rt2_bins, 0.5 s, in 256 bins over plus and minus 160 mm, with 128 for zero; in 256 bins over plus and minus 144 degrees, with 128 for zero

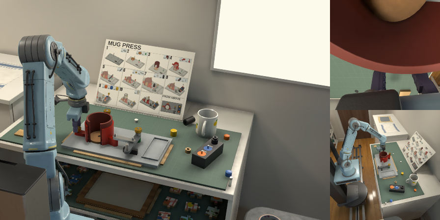R 510 107 920, 0 0 -100, -98 -18 0, 34. Base. Camera -823 -572 1762, 86 22 -46, 27 -96 5

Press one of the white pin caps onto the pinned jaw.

0 134 128 160 128 128 130 134 128 128 128
